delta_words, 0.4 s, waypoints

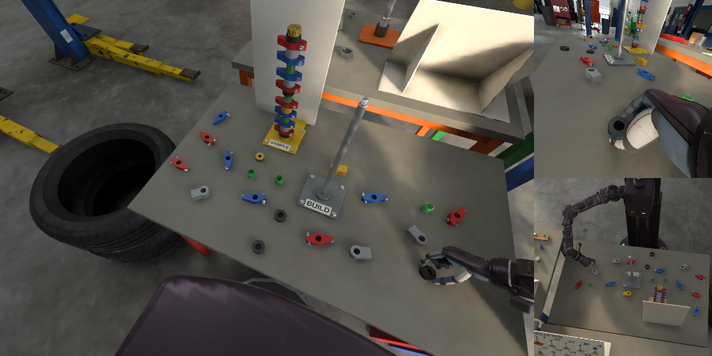R 405 603 94, -45 87 -21, -44 0 90, 16, tips 14 19 104, 13 59 105, 5 37 61, -8 34 54, -18 33 49. Base. Head 24 59. Camera 1335, 0 85 52, 100 0 0

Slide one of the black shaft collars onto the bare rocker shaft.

R up 10 tipaway 0 close 15t501522493i502480494m500500496r500500497l501500498 B500500500
